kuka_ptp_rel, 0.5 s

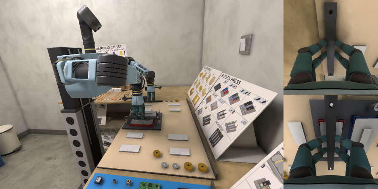R joints 92 29 -108 125 82 -75 6, 321 -50 66, 0 0 -100, -1 100 0, 17, tips 19 -16 130, 19 17 131, -19 17 131, -19 -17 131. L joints 83 86 -107 127 -106 71 -47, 343 333 23, 0 0 -100, 0 -100 0, 19, tips 19 17 131, 19 -18 132, -19 -18 132, -19 18 131. Torso joints 659. Base. Camera 494 -720 410, -21 93 -29, 98 19 -9

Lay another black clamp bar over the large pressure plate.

R: PTP_REL {A1 -0.44, A2 -0.03, A3 -0.32, A4 -0.29, A5 -0.55, A6 0.27, A7 -0.12}
R: GRIP(2.0)
L: PTP_REL {A1 0.68, A2 0.58, A3 0.76, A4 0.64, A5 0.85, A6 1.21, A7 -0.27}
L: GRIP(2.2)
L: SET_thumb({thumb_x 0.0, thumb_y -6.4, thumb_z -3.2})
L: SET_index({index_x 0.0, index_y 10.9, index_z -4.7})
L: SET_middle({middle_x 0.0, middle_y 8.7, middle_z -4.6})
L: SET_ring({ring_x 0.0, ring_y -8.9, ring_z -4.6})
